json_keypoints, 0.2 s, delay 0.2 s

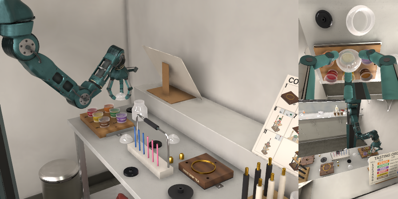R 450 320 136, 1 -1 -100, -18 -98 1, 53, tips 0 -33 152, 30 17 152, -31 18 152. Base. Camera 368 -1299 736, 13 92 -36, 99 -15 -3
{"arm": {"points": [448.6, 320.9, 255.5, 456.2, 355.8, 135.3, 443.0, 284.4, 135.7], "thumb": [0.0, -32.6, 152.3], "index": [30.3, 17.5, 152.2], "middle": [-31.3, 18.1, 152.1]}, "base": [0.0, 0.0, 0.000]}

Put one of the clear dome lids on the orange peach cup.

{"arm": {"points": [389.5, 374.5, 225.1, 390.1, 403.5, 105.2, 389.0, 345.9, 105.1], "thumb": [0.0, -29.3, 150.9], "index": [24.2, 14.0, 150.6], "middle": [-25.5, 14.8, 150.6]}}
